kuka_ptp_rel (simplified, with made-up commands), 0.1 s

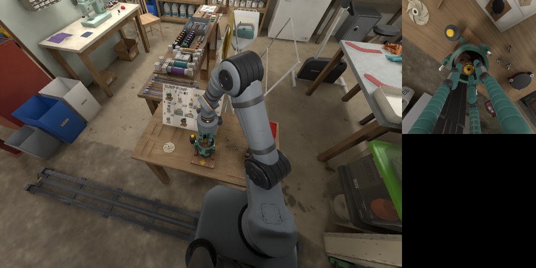R joints -11 -36 36 121 -6 27 134, 430 264 187, -1 0 -100, 100 -8 -1, 36. Torso joints 914. Base. Head 15 57. Camera 7 186 914, 52 14 -84, 25 -97 0

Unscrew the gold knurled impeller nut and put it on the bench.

PTP_REL {A1 -0.17, A2 0.20, A3 -0.04, A4 0.01, A5 -0.30, A6 0.14, A7 1.59}
GRIP(0.3)
